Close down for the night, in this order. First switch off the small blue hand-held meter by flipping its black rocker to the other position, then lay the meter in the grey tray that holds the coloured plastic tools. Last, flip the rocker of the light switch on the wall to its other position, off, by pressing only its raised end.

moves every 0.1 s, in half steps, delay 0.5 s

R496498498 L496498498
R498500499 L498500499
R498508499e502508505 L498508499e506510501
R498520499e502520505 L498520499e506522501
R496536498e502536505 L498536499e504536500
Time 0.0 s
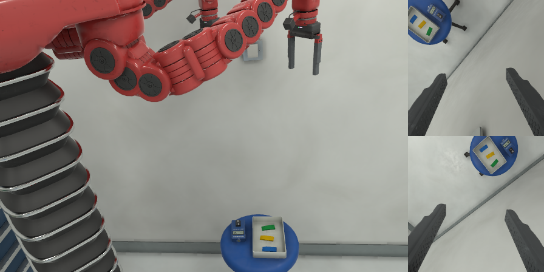C530 R567603513500600500437500578080e533541477 L497611596500600500437500578080e451546580

R496550498e500548504 L498550499e504548500
R496562498e500560504 L496562498e504558500
R496566498e501564503 L496566498e504564500
R499566497e502564505 L496566498e504564500
R499562497e502560505 L496562498e504562500
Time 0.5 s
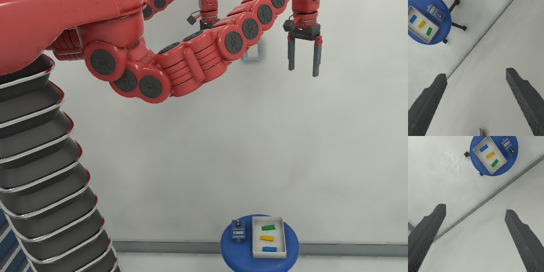C530 R567605513500600500437500578080e533542477 L497613597500600500437500578080e451547580

R497562496e502560505 L496562498e504562500
R496560498e502560505 L498560499e506562501
R496560498e502560505 L498560499e506562501
R498554499e502556505 L498556499e506558501
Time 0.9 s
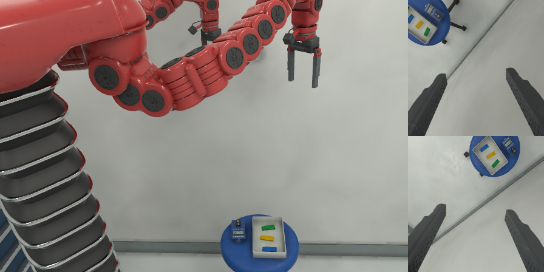C530 R567615513500600500437500578080e533551477 L497623597500600500437500578080e451555580

R498554499e502556505 L496556498e504558500
R496558498e502558505 L496558498e504560500
R496558498e500560504 L496558498e504560500
R496560498e500560504 L498558499e506562501
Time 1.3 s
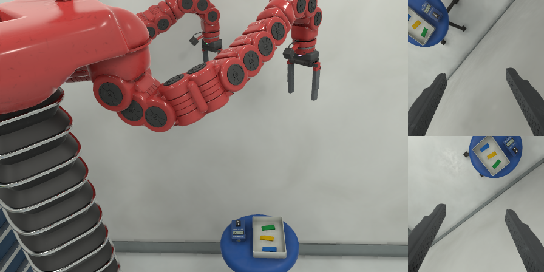C530 R567625513500600500437500578080e533561477 L497633597500600500437500578080e451565580

R498560499e502560505 L498560499e506562501
R498560499e502560505 L499560497e504562500
R498558499e502558505 L498558499e504558500
R496554498e500556504 L496554498e504558500
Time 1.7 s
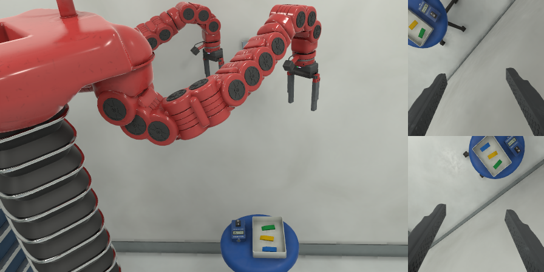C530 R567634513500600500437500578080e533571477 L497642597500600500437500578080e451575580

R496548498e502552505 L496548498e506556501
R496538498e502544505 L496538498e504546500
R498526499 L498526499e506528501
Le506512501
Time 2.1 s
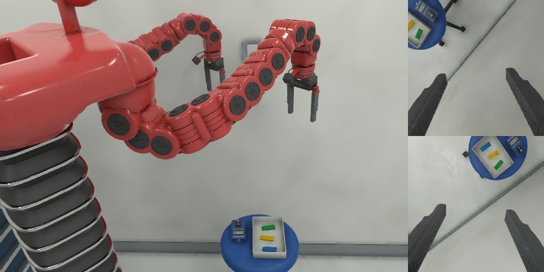C530 R567643513500600500437500578080e533580477 L497651597500600500437500578080e451585580

hold
hold
hold
hold
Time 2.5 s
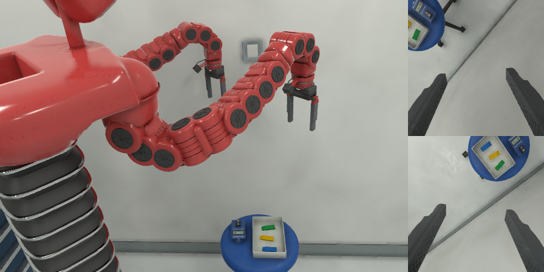C530 R567652513500600500437500578080e533589477 L497660597500600500437500578080e451594580

R497520507500496500460
R495546515501494498460
R493582528501488498460e498560523 Le504498500
R494608537503486499460e497582530 Le504498502
R492626545503482499460e497588539
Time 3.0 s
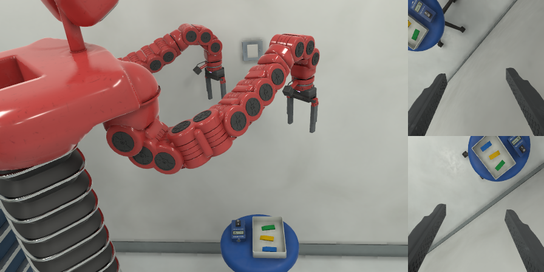C530 R567653513500600500437500578080e533591477 L497661597500600500437500578080e451595580

R492636549504482497460e495582539
R488638548504480497465 Le506500501
R486638549504480497500e493570543 Le506500501
R482638547504478495500
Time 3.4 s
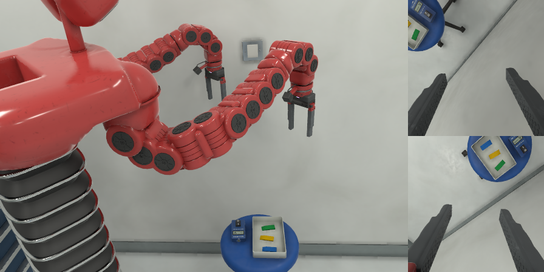C530 R567661515500600500434500576057e533594479 L497661597500600500437500578080e451595580

R479636545504478495500
R473638543504478495500
R468640540504478497500
R461638539504476497500e484580548
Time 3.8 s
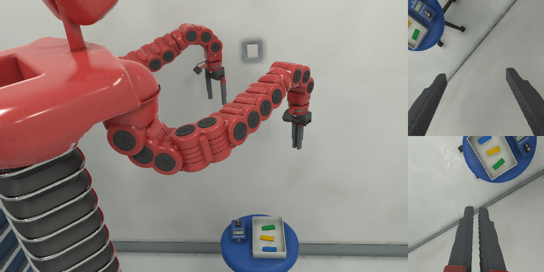C530 R566682523500600501427499569000e532607485 L497661597500600500437500578080e451594580

R454634536504474495500
R442632528504474495500
R433628524504472495500
R419620517504470495500
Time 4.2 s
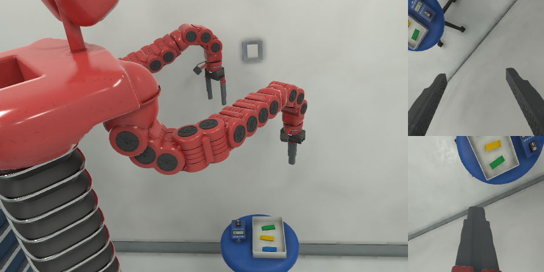C530 R563704530500600503420498560000e531618491 L497661597500600500437500578080e451595580

R405614508505470498500
R393602502506470496500
R385590494506470496500
R376578486506468496500
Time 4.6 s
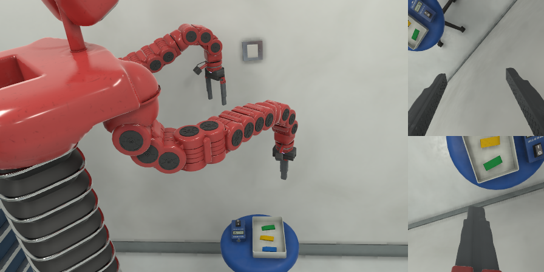C530 R556725536501600504412498548000e528631498 L497661597500600500437500578080e451595580

R369568478504468497500
R365556472503470499500
R368548471503472499500
R385538472503476499500
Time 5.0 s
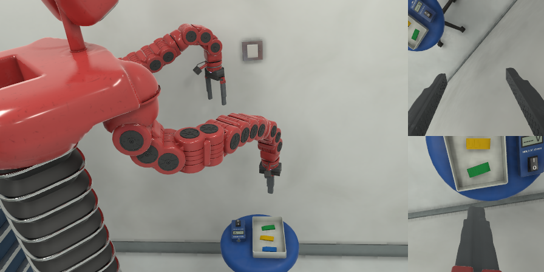C530 R542743538501600507406499533000e522641501 L497661597500600500437500578080e451595580

R410528475503480499500e444506520
R444514487e464502520
hold
hold
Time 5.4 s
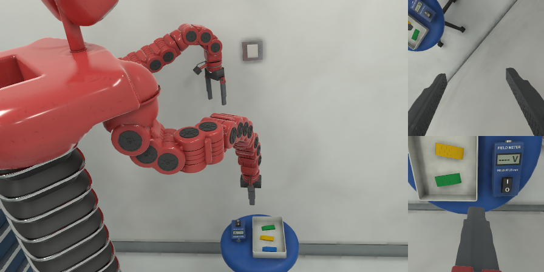C530 R522754535501600509401500517000e512644502 L497661597500600500437500578080e451595580

hold
hold
hold
R499498497
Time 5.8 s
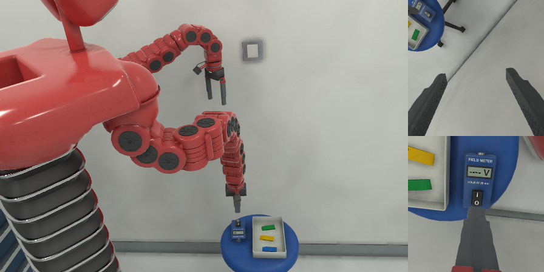C530 R508759532501599511400500507000e503645505 L497661597500600500437500578080e451595580

R500500500
R499516511
R500536522e513538528
R497562539e514570527
R501580545e511598514 Le504500502
R505578536
